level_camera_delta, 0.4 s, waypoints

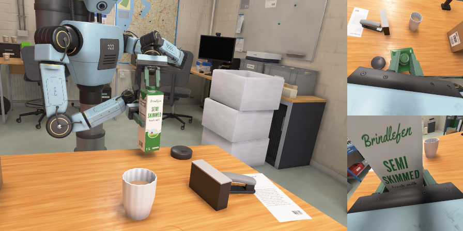R -53 309 920, 50 19 -84, -86 0 -51, 66. L -61 172 932, 12 70 -70, -99 0 -17, 26. Camera 445, 3 29 96, 100 -9 0

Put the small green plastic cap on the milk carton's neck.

R500498500499500500494 L500498500499518500528
